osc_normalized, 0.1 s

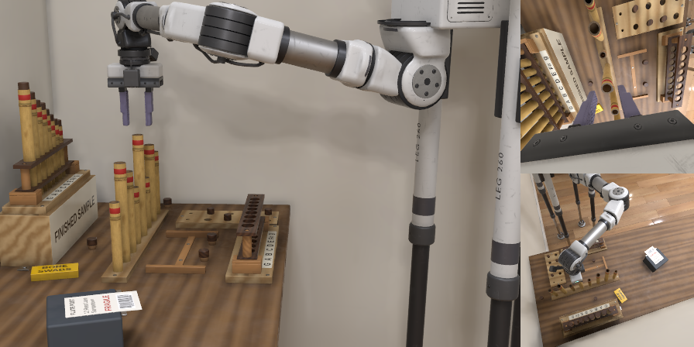R 713 -346 1024, 0 -1 -100, -94 33 0, 39. Base. Camera 898 1299 1308, -26 -93 -24, -96 27 -1

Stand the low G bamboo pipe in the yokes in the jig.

[0.000, 0.000, 0.000, 0.000, 0.000, 0.000, 0.30, 0.000, 0.000, 0.000]
